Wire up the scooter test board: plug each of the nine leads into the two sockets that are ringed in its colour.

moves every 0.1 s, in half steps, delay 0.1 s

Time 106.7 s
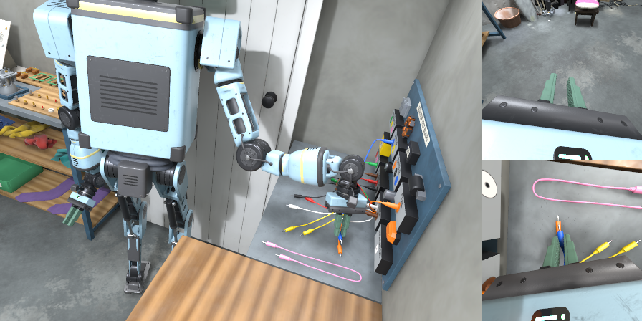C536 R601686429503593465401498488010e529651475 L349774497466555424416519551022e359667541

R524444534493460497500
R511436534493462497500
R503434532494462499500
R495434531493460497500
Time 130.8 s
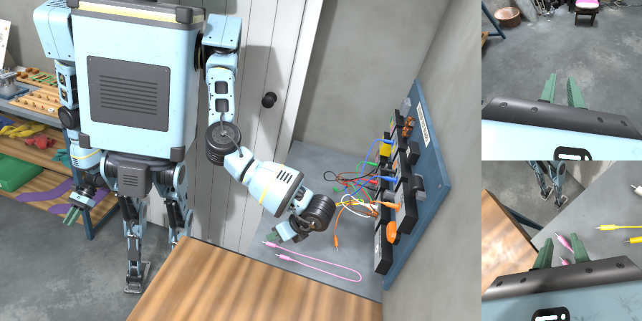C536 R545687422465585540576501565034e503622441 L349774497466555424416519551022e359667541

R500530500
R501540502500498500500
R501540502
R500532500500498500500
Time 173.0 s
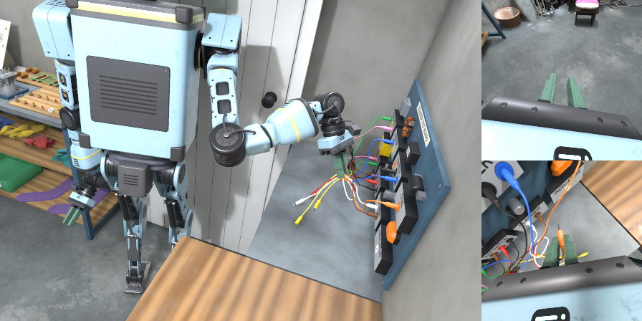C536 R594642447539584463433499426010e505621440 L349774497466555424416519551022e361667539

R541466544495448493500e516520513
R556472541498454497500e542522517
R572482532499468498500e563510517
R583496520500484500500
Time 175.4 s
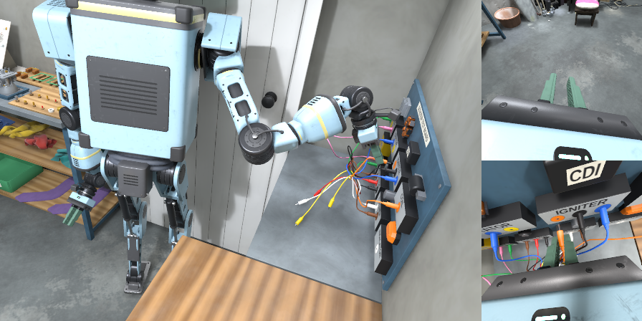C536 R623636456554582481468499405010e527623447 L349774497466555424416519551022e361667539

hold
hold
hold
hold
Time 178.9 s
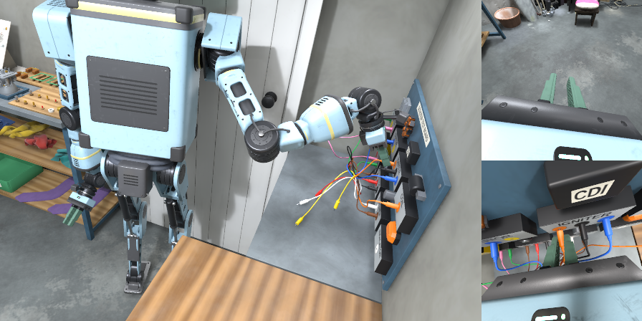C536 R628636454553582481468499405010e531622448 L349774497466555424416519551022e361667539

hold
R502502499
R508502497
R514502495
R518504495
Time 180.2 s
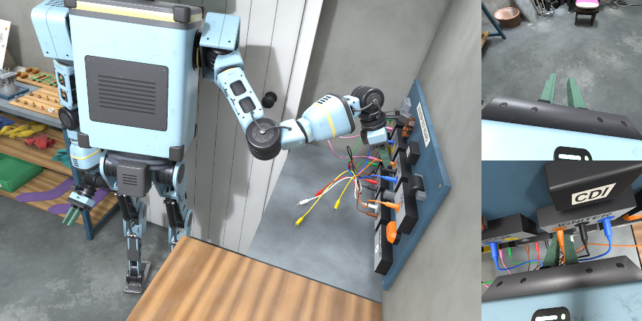C536 R628636454550584482468499405010e533620448 L348775497466555424416520551022e361667539

hold
R520504493
R509504496
R500504500
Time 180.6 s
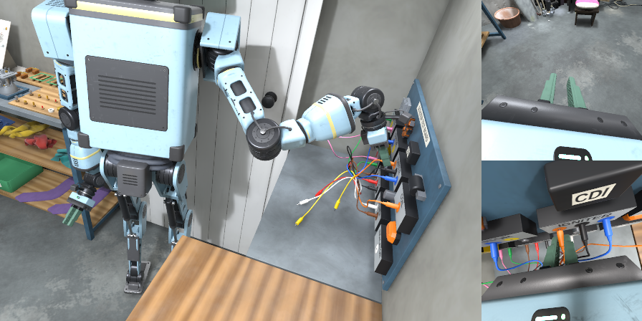C536 R628636454552584481468499405010e532621448 L349774497466555424416519551022e361667539

R494502502
R492502503
hold
hold
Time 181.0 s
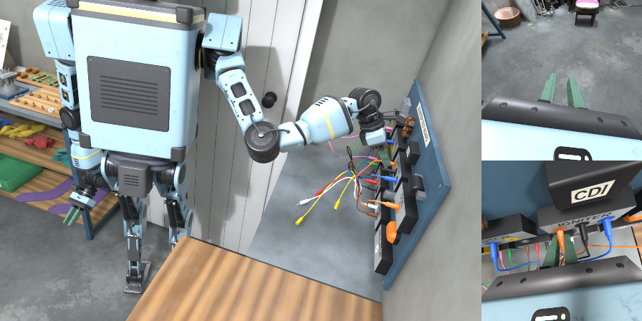C536 R628637454554582481468499405010e530622448 L349774497466555424416519551022e361667539

R492500503504500509510
R492498503505500514507
R496496501502500510500
hold
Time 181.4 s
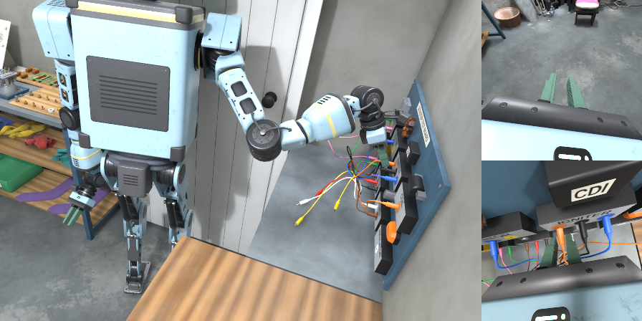C536 R627636455548586482468499405017e532620448 L349774497466555424416519551022e361667539

hold
hold
R500498500500500500483
hold
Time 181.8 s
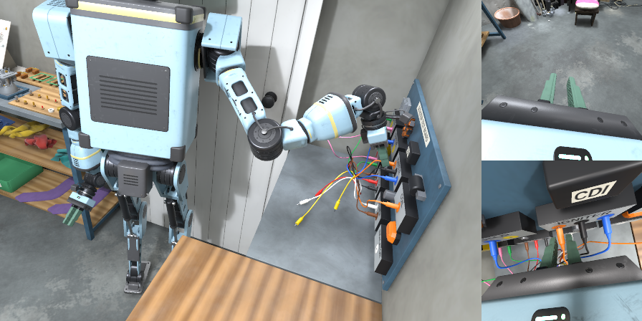C536 R627636454548586483468499405011e532620448 L349774497466555424416519551022e361667539

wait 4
R502500499
R506500498
R512500496
R515500494
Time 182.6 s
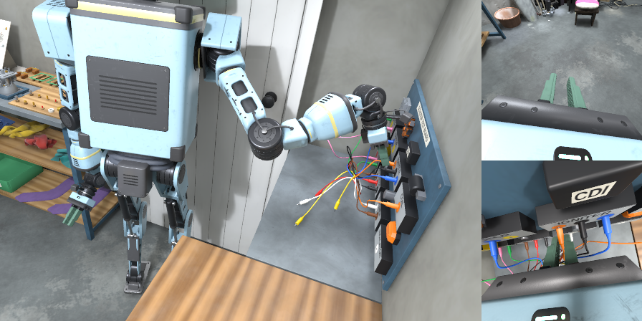C536 R627636454547587483468499405010e533619448 L349774497466555424416519551022e361667539

R520500493
R523500491
R523500491
R527500490499500496500
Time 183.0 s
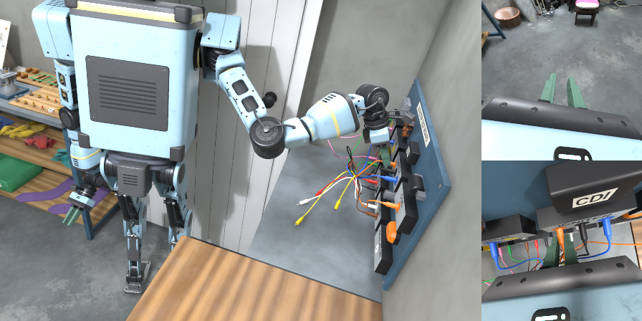C536 R628636454546587483468499405010e535619448 L348774497466555424416520551022e361667539

R532500490499500496500
R508506497500500500500
hold
hold
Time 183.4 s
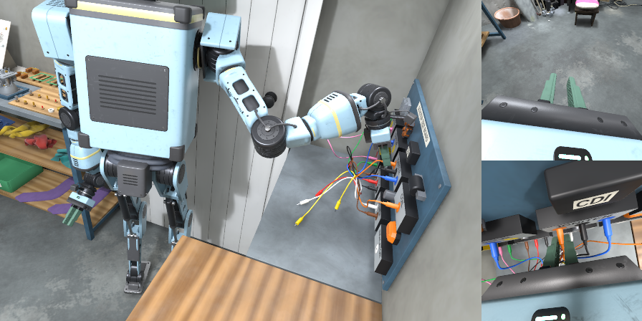C536 R628636454544588484468499405010e535618448 L349774497466555424416519551022e361667539

hold
hold
R503506498
R500506500
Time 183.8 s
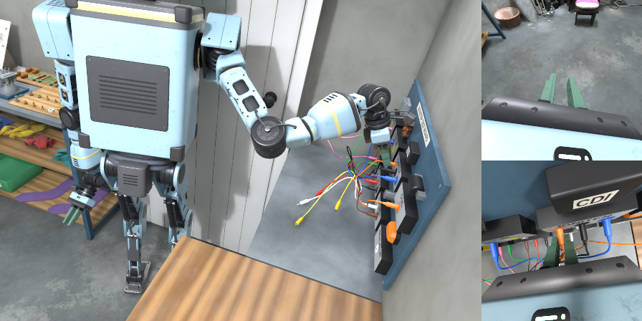C536 R628636454545588484468499405010e535618448 L349774497466555424416519551022e361667539

hold
hold
R499504498501500502512
hold
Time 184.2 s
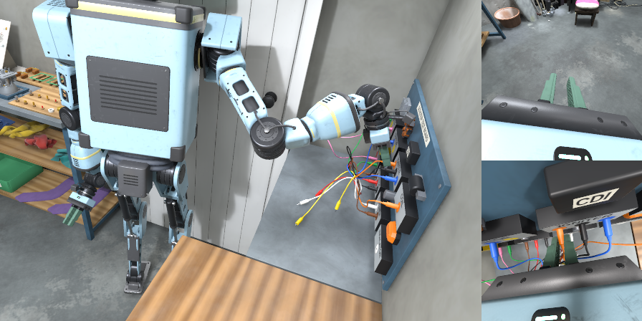C536 R628636454546587484468499405011e534619448 L349774497466555424416519551022e361667539

hold
hold
R500498503
R491486504
R477470509499500498500
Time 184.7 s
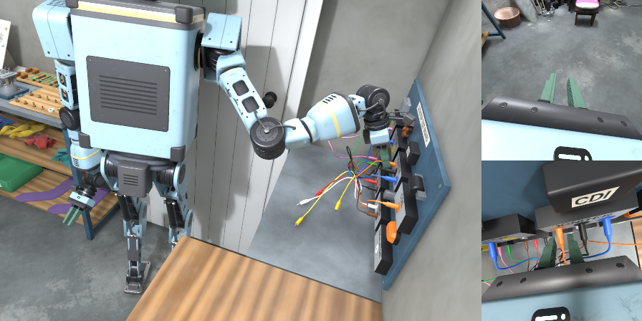C536 R627636454545588484468499405022e534619448 L349774497466555424416519551022e361667539

R451456517497500495500
R426450527497498492506
R405466535499488496500
R395488542502476499500
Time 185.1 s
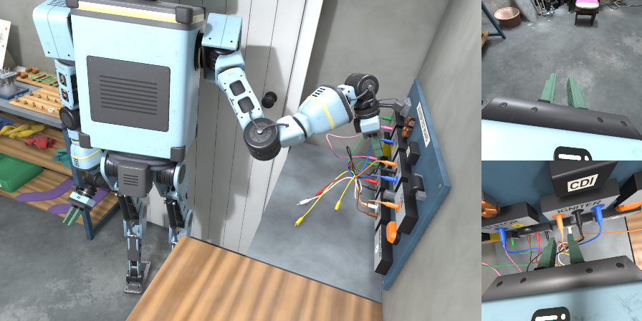C536 R615627459549586483470499405028e525620444 L349774497466555424416519551022e361667539

R404508541503454505500
R419522538506436508500
R434530534507426510500
R446534531504422509500
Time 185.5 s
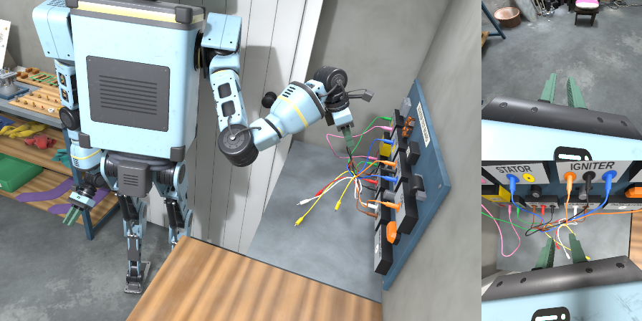C536 R595629468548587504507501400028e508625443 L349774497466555424416519551022e361667539

R455536527500422514500
R463536524497424520500e501490494
R469536522491424521500e523482494
R472536520486424522500e533474491
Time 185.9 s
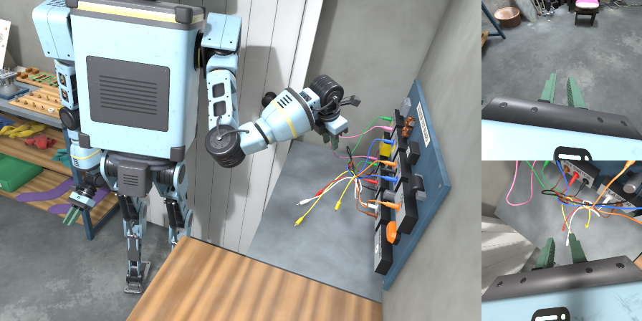C536 R586637473527592527560505421028e507623442 L349774497466555424416519551022e361667539

R477538519480426524500e543468492
R481540518475428523500
R484540519469428519500
R485540518464428515500
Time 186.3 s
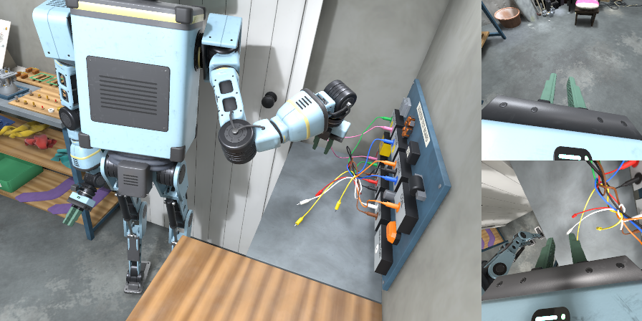C536 R581645477497598518593510464028e517616440 L349774497466555424416519551022e360667540

R487542516461430510500
R490542517459430504500
R493544517458430500500
R494548519459432494500
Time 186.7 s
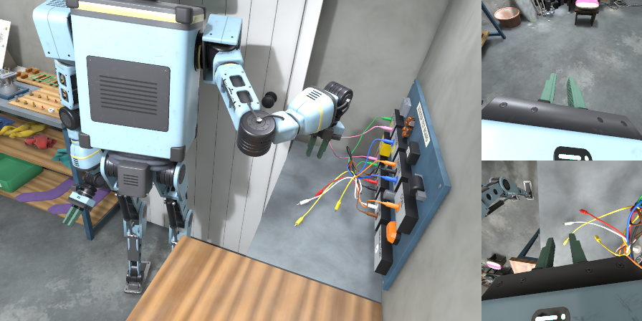C536 R578654481489598484598513514028e527608441 L349774497466555424416519551022e360667540

R497552520458432488500e536482509
R498556518458432483500e532498514
R502564520459436477500e532506517
R508572521463440475500e535514522
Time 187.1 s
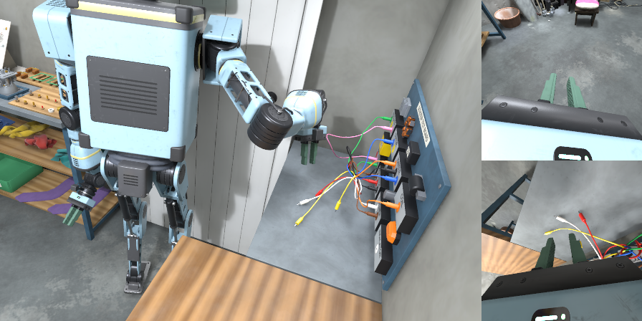C536 R578667485515588454581516557028e535607444 L349774497466555424416519551022e360667540

R518584519472456478500e518548526
R526588513482474481500e495578528
R528570505490488490500e492562523
R522544497
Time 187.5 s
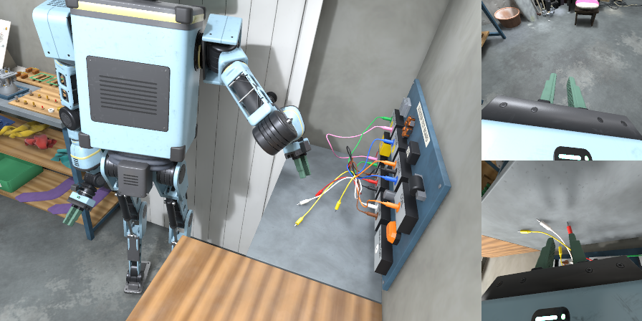C536 R582685488541574446564519574028e537619450 L349774497466555424416519551022e360667540

R512520496
hold
hold
hold
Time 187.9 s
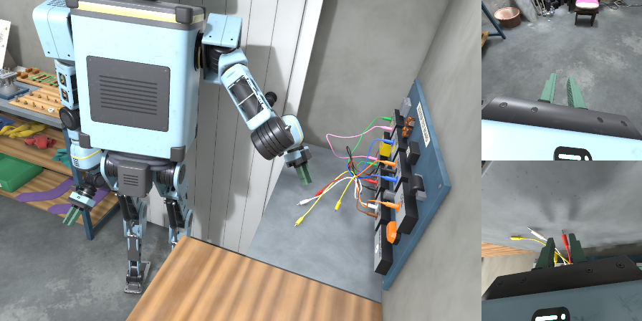C536 R584688488542573446564518575028e537619450 L349774497466555424416519551022e361667539

hold
R515504490498500501497
R530510476498498504500e492506499
R537514469496498505500e483514497
R537514466e482516498
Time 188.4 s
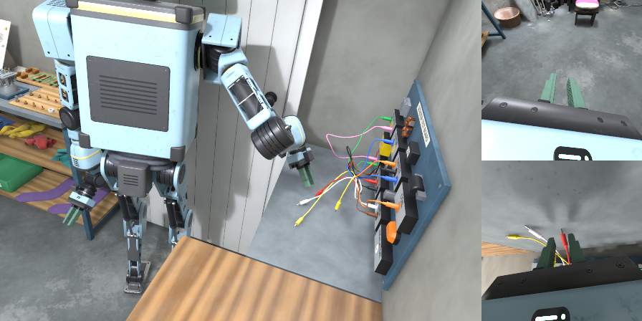C536 R588690484541574446563521575025e536621450 L349774497466555424416519551022e361667539

R530510474498500501500e484518502
R519508482e486516500
R510504490e492506499
Re497502500
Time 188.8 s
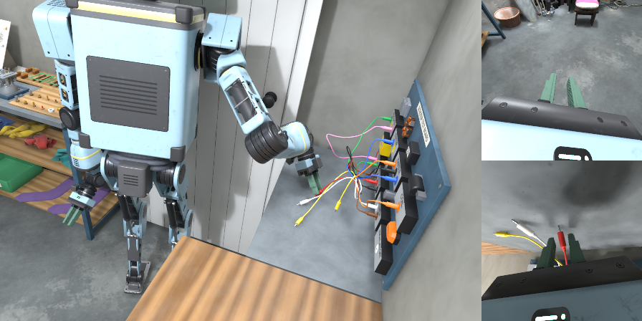C536 R594692479540573445563522575025e533624450 L349774497466555424416519551022e361667539

hold
hold
R498500501500500500475
hold
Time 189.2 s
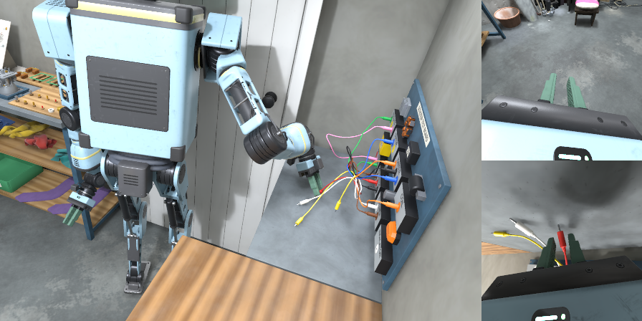C536 R594692479540573445563522575025e533624450 L349774497466555424416519551022e361667539

R500500500
hold
hold
hold
R497484507
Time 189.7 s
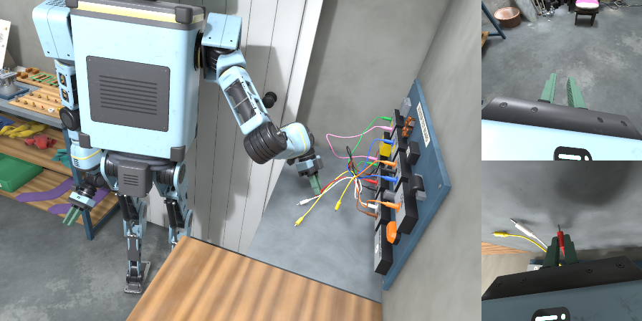C536 R594692479540573445563522575010e533624450 L349774497466555424416519551022e361667539

R493462515503500500500
R490440524507502507500
R490426531514506517500
R494424536524516527500
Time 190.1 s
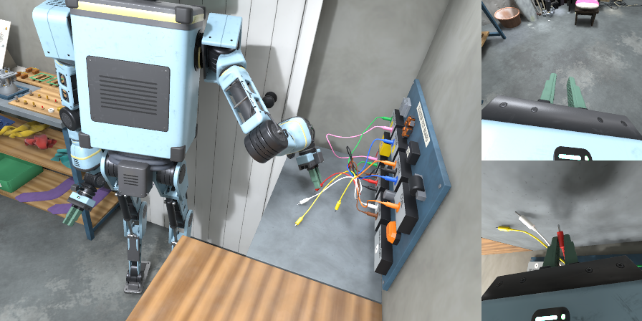C536 R592682483537577448563521575010e534620449 L349774497466555424416519551022e361667539

R495432535531524534500
R497442534538532537500
R499450533540538536500e529504521
R499456533541540534500e533476509
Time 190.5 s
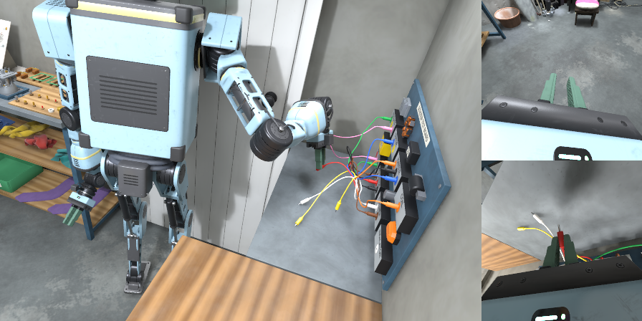C536 R592668491506594466572520566010e539622453 L349774497466555424416519551022e361667539

R500458532542544529500e526466499
R500458532544548525500e510488500
R500462532544548520500e498496497
R503466535543550516500e488510496
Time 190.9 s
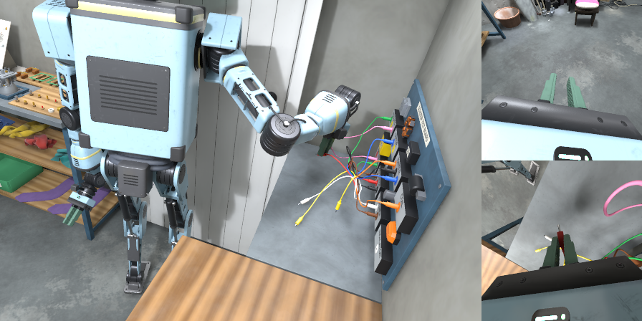C536 R592659498480598500588518545010e542618453 L349774497466555424416519551022e360667540

R504466537541554510500
R505468538541556506500e469528495
R508470539536556502500e462520488
R509470540530558498500e461528493
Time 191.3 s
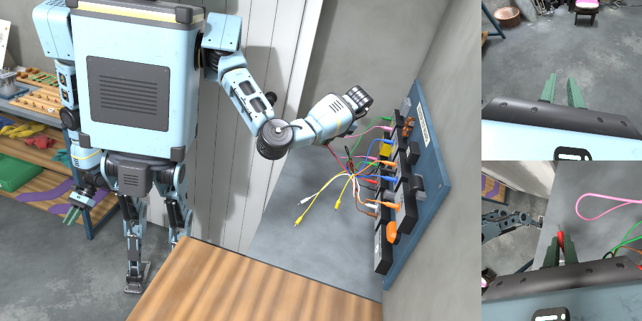C536 R593652506482591538598515511010e536623451 L349774497466555424416519551022e361667539

R511472544523560494500
R516474547514562492500
R516478547507562493500
R521482547504562495500
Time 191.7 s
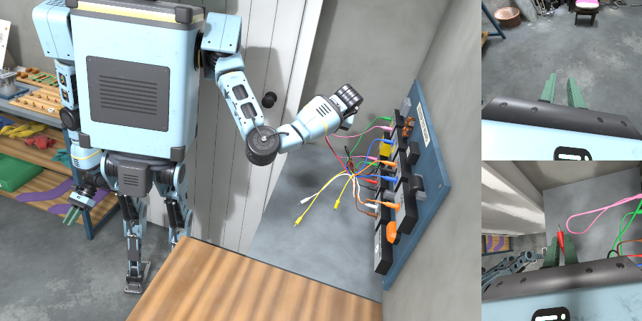C536 R596646516508585553594511468010e530630452 L349774497466555424416519551022e361667539

R525488549503562493500
R529494548503562493500
R532498546503564493500
R536506543501562492500
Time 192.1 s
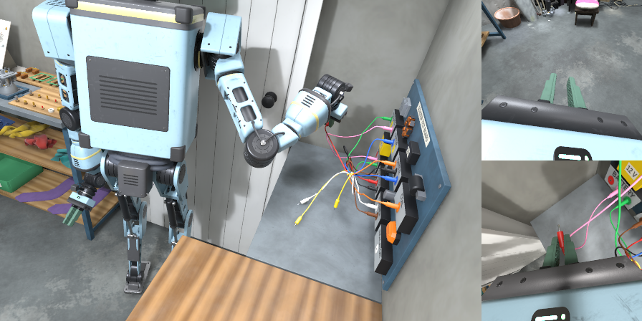C536 R602644526535583543569508428010e533633457 L349774497466555424416519551022e361667539

R539512541500562490500
R543520536499564491500
R546526531498562494500
R550534526498560497500
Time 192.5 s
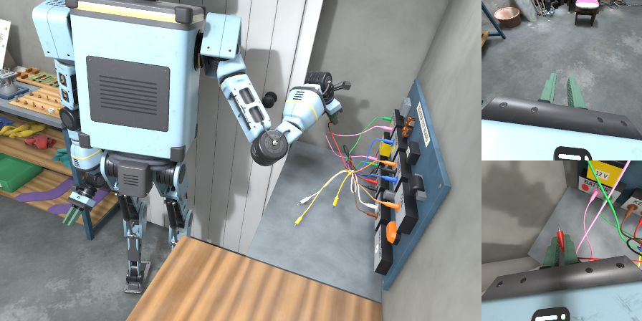C536 R611647534557580520529503404010e542637468 L349774497466555424416519551022e361667539

R552542522496560498500
R556552517497558502500
R559560510497552507500
R564566501498542511500
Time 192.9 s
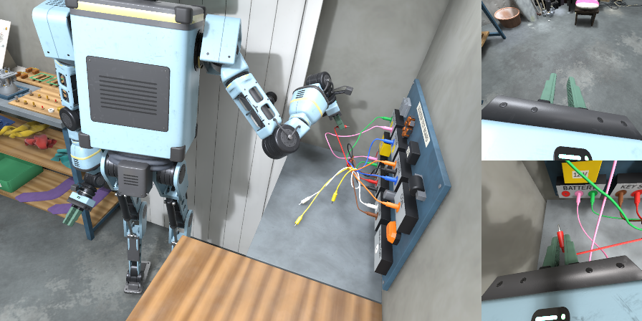C536 R622657539560580492486500401010e553639483 L349774497466555424416519551022e361667539

R569568493499532513500
R573566485502516510500
R574560480503506508500
R570546478
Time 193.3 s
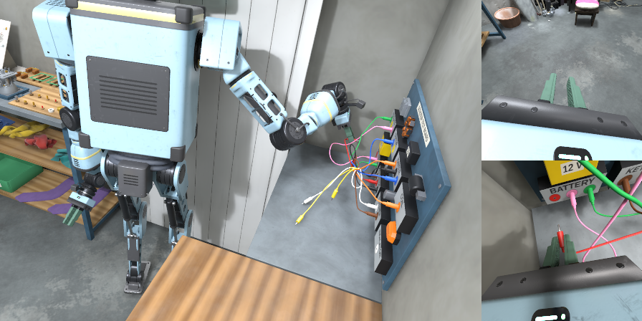C536 R638671537551584481468498405010e558638493 L349774497466555424416519551022e361667539

R559532480
R543518484
R529510489
R515506494
